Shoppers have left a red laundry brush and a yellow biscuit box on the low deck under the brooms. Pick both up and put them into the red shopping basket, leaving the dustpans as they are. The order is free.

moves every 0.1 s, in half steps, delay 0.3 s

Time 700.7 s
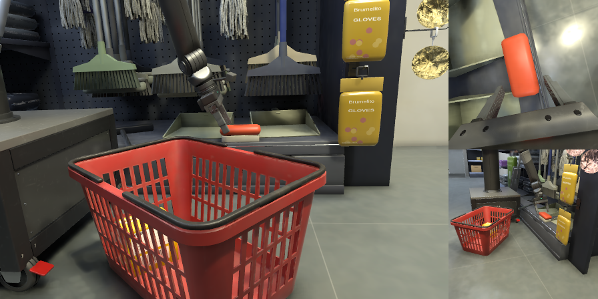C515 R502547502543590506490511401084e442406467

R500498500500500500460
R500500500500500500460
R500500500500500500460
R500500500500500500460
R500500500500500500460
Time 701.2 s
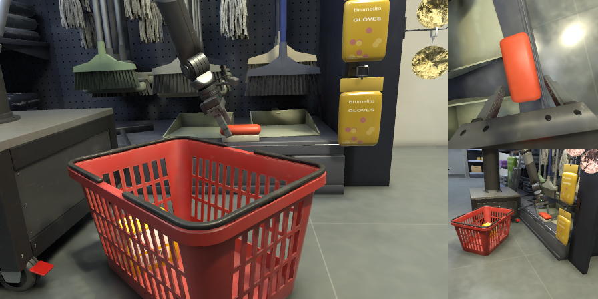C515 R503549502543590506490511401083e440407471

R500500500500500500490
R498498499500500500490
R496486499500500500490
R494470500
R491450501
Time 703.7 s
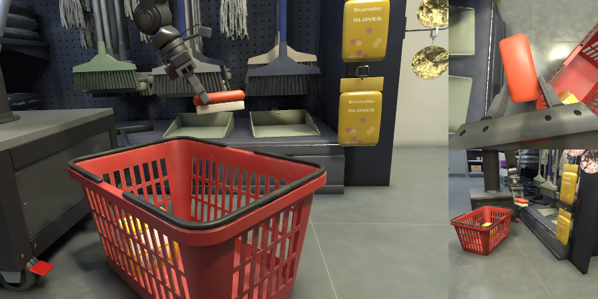C515 R485517447548588502517493402061e461367427

R422492387503474522500e466474375
R415498389506472525500
R411504394509470529500
R411518398511472527500
R419538407512474526500
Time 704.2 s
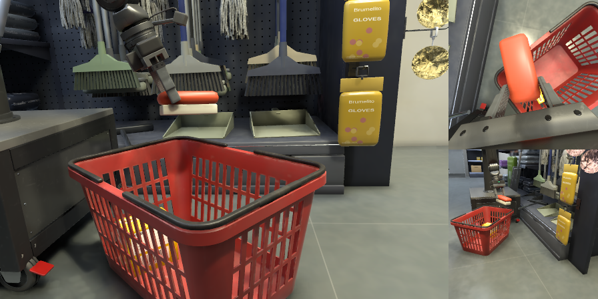C515 R467514417532594511540497408061e454360397

R441574434510482519500
R467604463505490510500
R488622487503496503500
R497622497
R500614500
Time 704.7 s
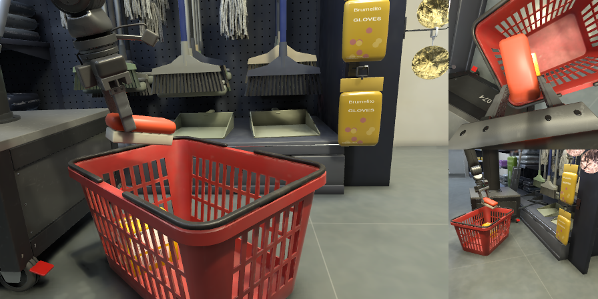C515 R449528398511597524555514418061e431373367

R501602503498500499500
R502576501
R500552500e486552527
R503530499499500497523e506526525
R502514501
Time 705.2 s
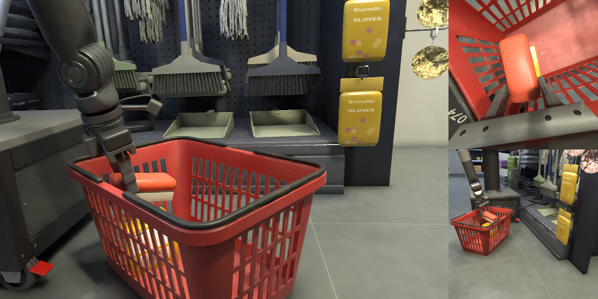C515 R449556397510597524556515419061e416403370

hold
hold
R500500500
R500500500
hold
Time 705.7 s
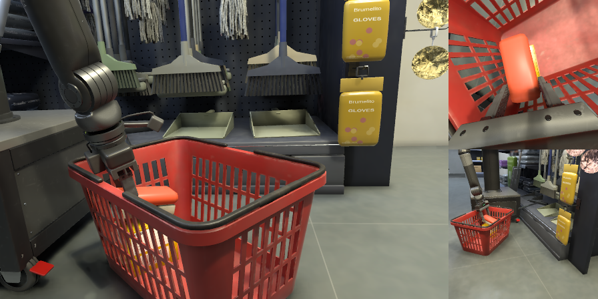C515 R449560397511597524556514418069e417407373

hold
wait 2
R498480499501500503500
R498456499
R501426498498502499500
R502408501493502495500
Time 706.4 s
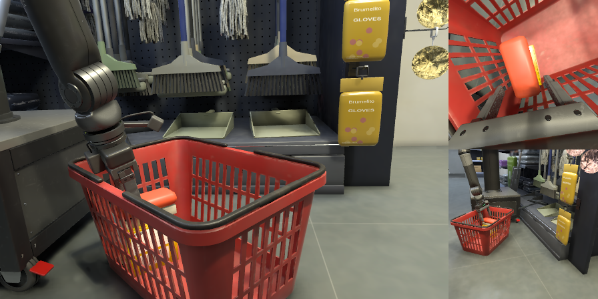C515 R449560397511597524556514418084e417405372

R503394497486502493500
R504388495483502489500
R505392493479502486500
R503404492479502486500
R501428496483502489500
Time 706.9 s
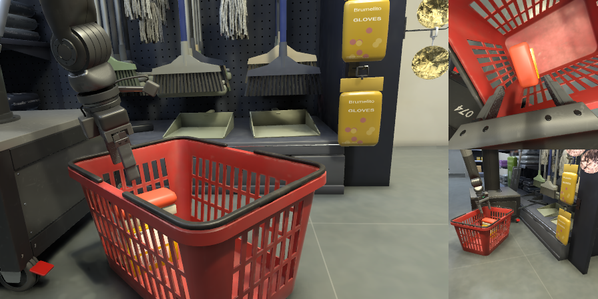C515 R449538397514597517555507417084e435379373

R501450496487502493500
R501476498
hold
R500500500
hold
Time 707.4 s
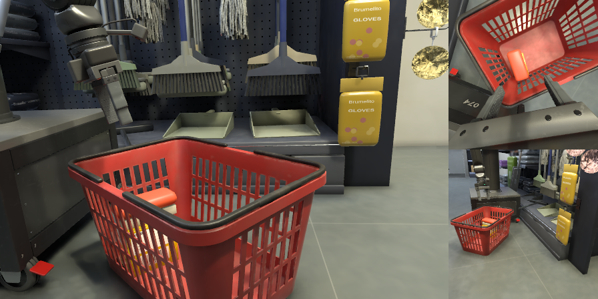C515 R450519396524597503554489416084e447362384

hold
hold
hold
hold
hold
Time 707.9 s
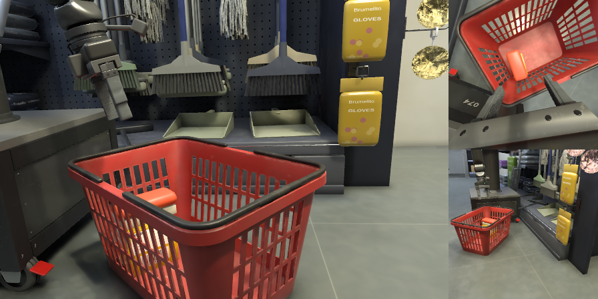C515 R450519396524597503554489416084e447362384

hold
hold
hold
hold
hold
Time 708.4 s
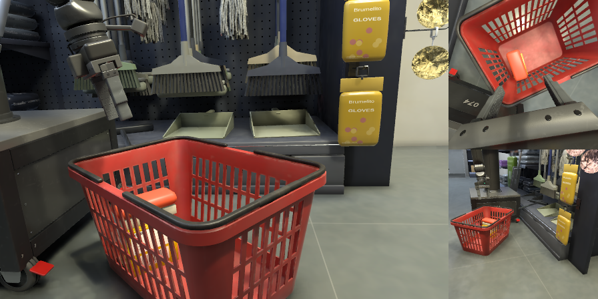C515 R450519396524597503554489416084e447362384

done
